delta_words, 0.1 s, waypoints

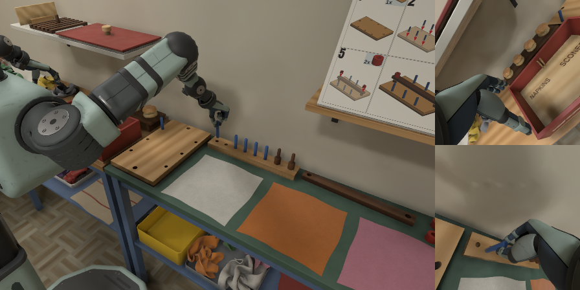R 12 574 943, 0 100 1, 86 0 51, 1, tips 13 28 104, 13 47 106, 6 38 53, -8 36 47. L -649 485 1055, 0 100 0, -55 0 -84, 81, tips 13 10 103, 18 -89 104, 3 -89 105, -11 -90 102. Base. Camera 694, 1 58 81, 100 -2 0

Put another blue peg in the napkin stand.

R left 63 away 5 ccw 9 close 1t502515495i503486494m500500500r500499501 L right 0 tipaway 0 B500500500
